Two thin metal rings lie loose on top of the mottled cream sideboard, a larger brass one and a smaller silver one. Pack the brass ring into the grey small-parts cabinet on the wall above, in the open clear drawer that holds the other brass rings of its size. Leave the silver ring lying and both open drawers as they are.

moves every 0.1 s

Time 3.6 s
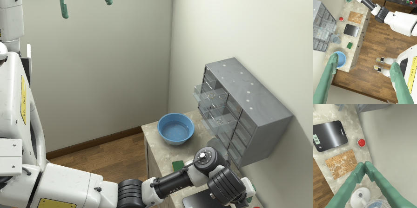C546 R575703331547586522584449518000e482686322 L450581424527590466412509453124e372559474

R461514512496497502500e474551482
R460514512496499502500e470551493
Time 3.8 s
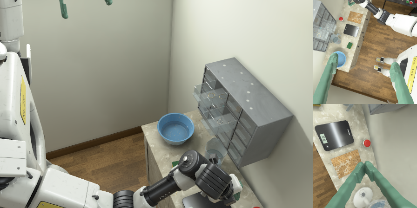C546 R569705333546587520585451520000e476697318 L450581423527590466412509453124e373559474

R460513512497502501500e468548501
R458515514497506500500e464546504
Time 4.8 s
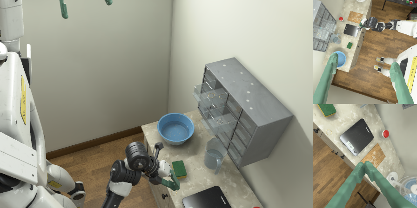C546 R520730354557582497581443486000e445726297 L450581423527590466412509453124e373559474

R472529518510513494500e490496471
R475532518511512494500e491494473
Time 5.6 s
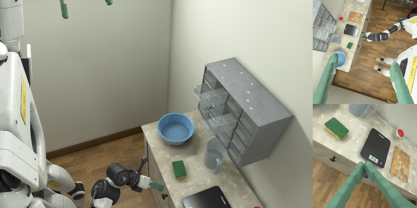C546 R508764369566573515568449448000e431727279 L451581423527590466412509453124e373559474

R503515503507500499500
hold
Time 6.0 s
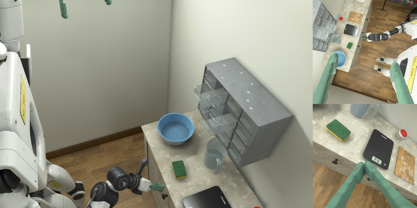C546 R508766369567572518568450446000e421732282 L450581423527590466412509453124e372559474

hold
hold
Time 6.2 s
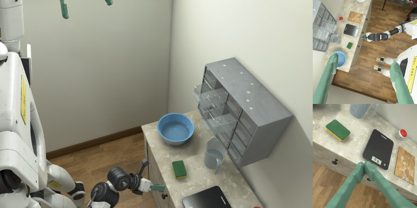C546 R509766369567572518568450446000e421732282 L451581423527590466412509453124e373559474

R501498500
hold
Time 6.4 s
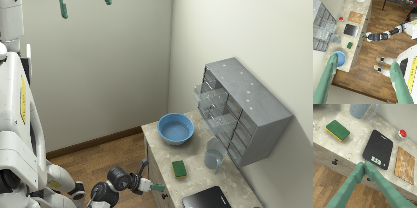C546 R509766369568572518567450446000e421732282 L450581424527590466412509453124e373559474

hold
R501501500
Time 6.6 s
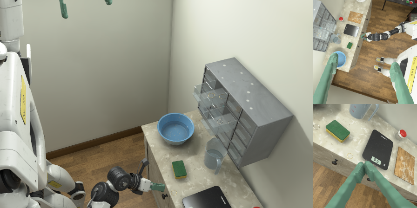C546 R509766369567572518567450446000e421732282 L450581424527590466412509453124e373559474

R504510503503500500500
R506520507507499501500
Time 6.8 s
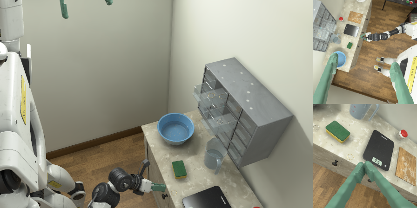C546 R510767369567571519567451445000e418734283 L450581423527590466412509453124e373559474

R508528509509498503500
R511530510510498504500
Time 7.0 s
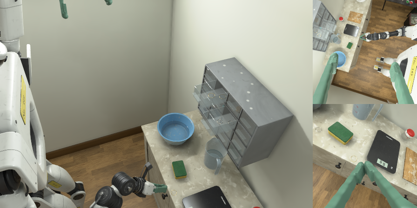C546 R511773372566571524569456443000e411738289 L450581424527590466412509453124e373559474

R513532511511498506500
R515534513510497509500
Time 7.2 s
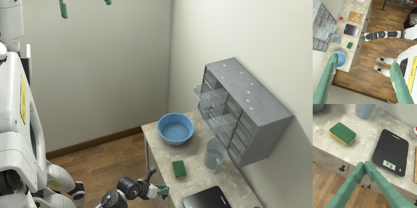C546 R514780374563572530571463441000e408740294 L450581424527590466412509453124e373559474

R518534515510497512500
R519532516508497515500
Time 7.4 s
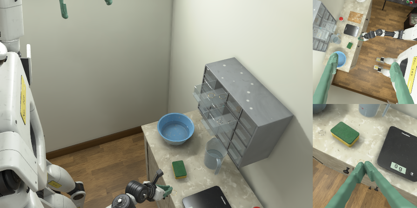C546 R519789378554575538576476440000e411742301 L450581423527590466412509453124e373559474

R518528516506497517500
R516522516503497518500
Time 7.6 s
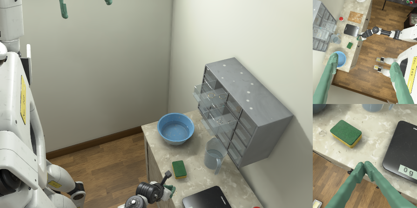C546 R523795381543580542580488441000e418741308 L450581423528590466412509453124e372559474

R514517515501498518500
R509510510500499512500
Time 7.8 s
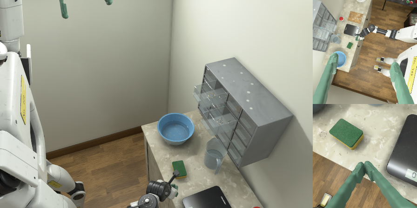C546 R526798384533584543581498442000e428738316 L450581424527590466412509453124e372559473

hold
hold
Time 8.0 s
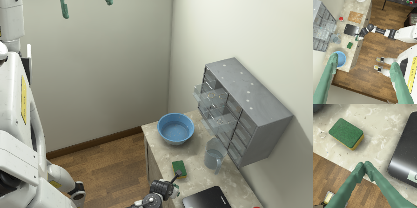C546 R526799385531585543581500442000e431737318 L451581424527590466412509453124e373559474

hold
hold
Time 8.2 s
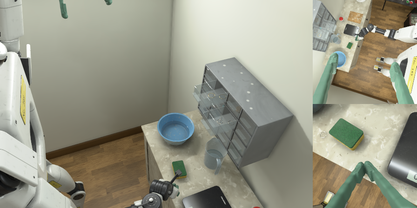C546 R526798385531585543581500442000e432737318 L450581423527590466412509453124e373559474

R500500500500500501500
R501503501
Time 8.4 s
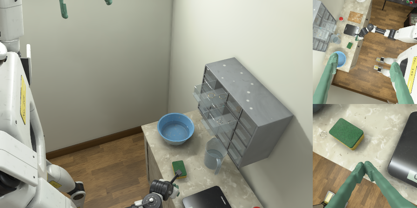C546 R526798385531585543581500442000e432737318 L450581424527590466412509453124e373559474

R502509502
R501516502
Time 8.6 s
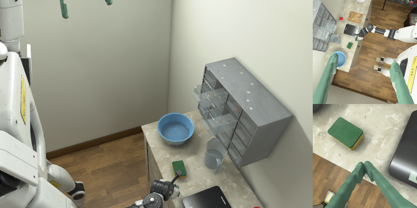C546 R526800385530585543581500442000e432737318 L450581424527590466412509453124e373559474

R501519502
R501519502
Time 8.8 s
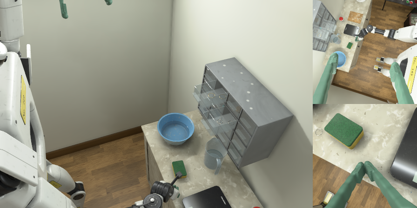C546 R526805386530585543581501442000e433737318 L450581423527590466412509453124e373559474

R501517502
R499513500
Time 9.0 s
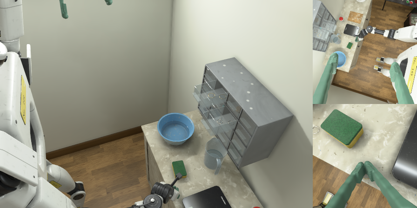C546 R526809386530585543581501442000e433737319 L450581424527590466412509453124e373559474

R496506497
R493503495
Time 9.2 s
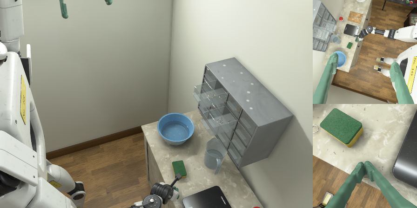C546 R526809386531585543581500442000e432737318 L450581424527590466412509453124e372559474

R491503494
R490503494
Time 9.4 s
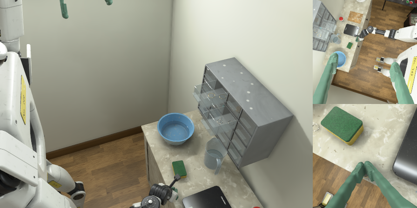C546 R524809385531584544581500442000e431737317 L450581424527590466412509453124e373559474

hold
R496503497
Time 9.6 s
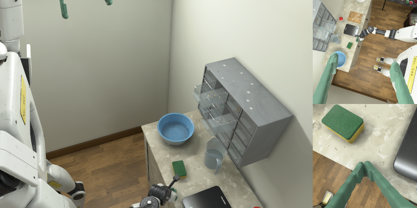C546 R523809384531585543581500442000e430738317 L450581424527590466412509453124e373559474

hold
hold
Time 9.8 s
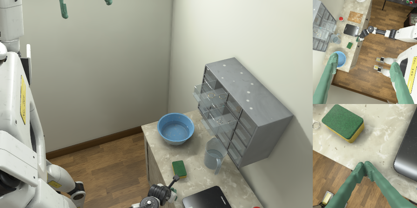C546 R523809384531585543581500442000e430738316 L450581424527590466412509453124e373559474

R496503498
R494502497
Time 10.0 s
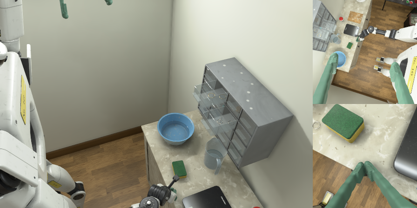C546 R523809384531585543581500442000e429738316 L450581424527590466412509453124e373559474

R493501497
R495500498
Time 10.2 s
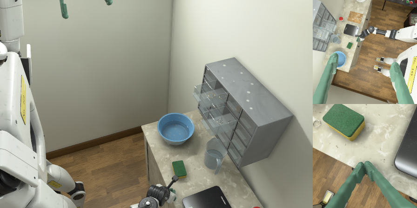C546 R522809383531585543581500442000e429738316 L450581424527590466412509453124e373559474

R497496499
R499492499499499499507
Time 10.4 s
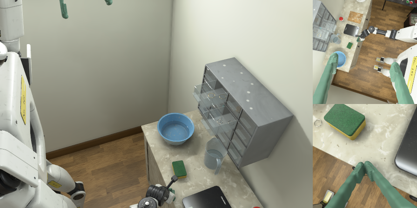C546 R521808383531585543581500442000e428739315 L450581424527590466412509453124e373559474

R500490499496497495500
R499493499494494491509
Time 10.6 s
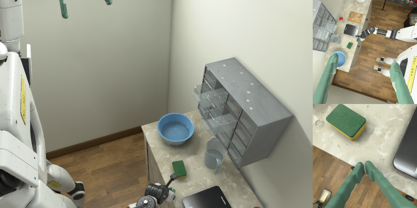C546 R521806383533585541583494445007e427739314 L450581424527590466412509453124e372559474

R497494498492493488500
R497493498491492487504
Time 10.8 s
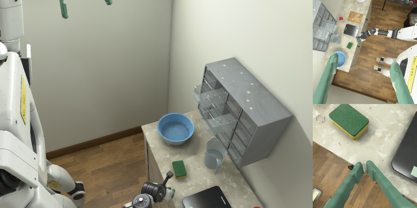C546 R521804382539584538585483450010e425739311 L450581424527590466412509453124e373559474

R497493498491491486500e490501480
R497494499491491485504
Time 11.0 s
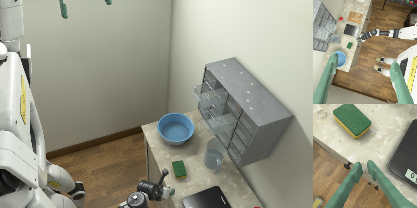C546 R520803382545582535586471458014e423739307 L450581423527590466412509453124e373559474

R496497498491492485500
R497497498491492485500
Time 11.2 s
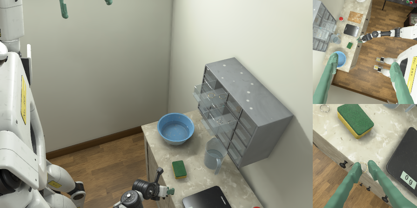C546 R519802382550580533585462463016e422739302 L450581424527590466412509453124e373559474

R496500498491491486500
R496502498491491486500
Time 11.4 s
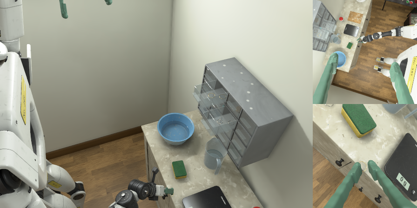C546 R518802381557576530582449474016e422738297 L450581423527590466412509453124e373559474

R496503498491491485500
R495505498491492485500
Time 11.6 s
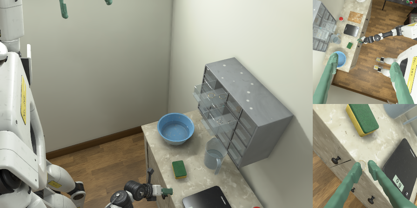C546 R518803381563572529577439483016e422737294 L450581423527590466412509453124e373559474

R495506497490492485500
R495506497490492485500
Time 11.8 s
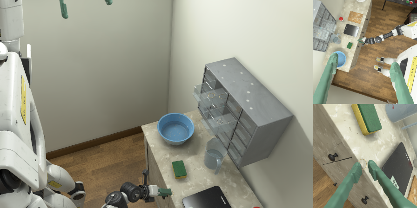C546 R516804380569567528571430493016e422736292 L450581424527590466412509453124e373559474

R495506498491492486500
R495506498491492486500
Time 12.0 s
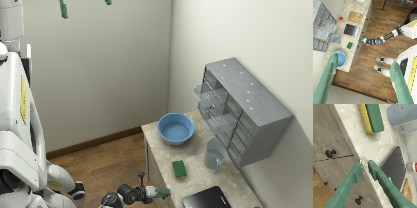C546 R515805380574561529563423502016e422736292 L450581423527590466412509453124e373559474

R496505498491492486500
R495505498492492487500
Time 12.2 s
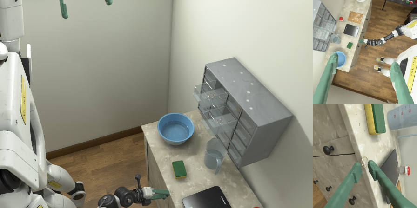C546 R515806379577557529557418509016e422736292 L450581423527590466412509453124e373559474

R496504499494494490500
R498503499496497493500
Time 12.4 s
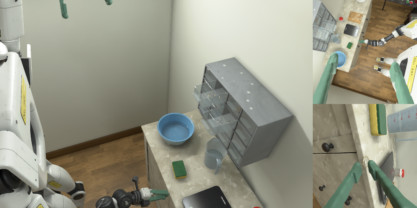C546 R514807379580551531549414516016e421736292 L450581423527590466412509453124e373559474

R499502500498499497500
hold
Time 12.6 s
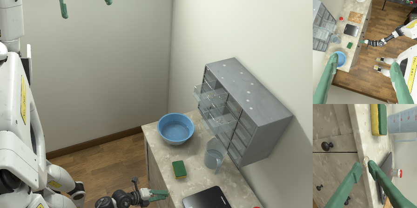C546 R514807379581550530547414517016e421737293 L450581423527590466412509453124e373559474

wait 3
R499501500
R499502500
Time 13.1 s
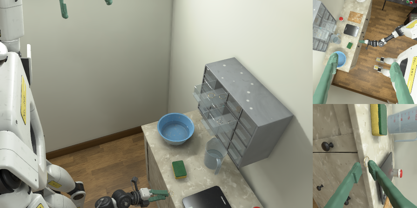C546 R513808379581550530547414517016e421737293 L450581423527590466412509453124e373559474

hold
hold
